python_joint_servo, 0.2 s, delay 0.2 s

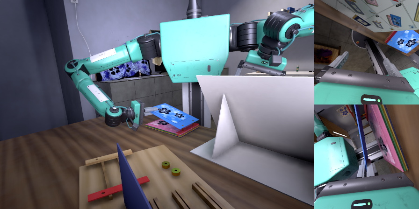R joints 59 64 -105 116 -29 73 -17, 240 -186 88, -71 70 -6, -13 -22 -97, 4. L joints 100 63 -104 131 118 -81 49, 343 217 206, -40 -23 -89, -20 -92 33, 110. Torso joints 595. Base. Camera 1034 52 312, -94 -27 -23, -26 96 -7
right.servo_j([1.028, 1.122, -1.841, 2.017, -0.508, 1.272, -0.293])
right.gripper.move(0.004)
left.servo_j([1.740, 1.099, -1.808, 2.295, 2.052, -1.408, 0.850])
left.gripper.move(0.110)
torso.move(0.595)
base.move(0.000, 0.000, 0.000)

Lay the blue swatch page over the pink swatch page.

right.servo_j([1.043, 1.114, -1.868, 2.010, -0.502, 1.266, -0.310])
right.gripper.move(0.000)
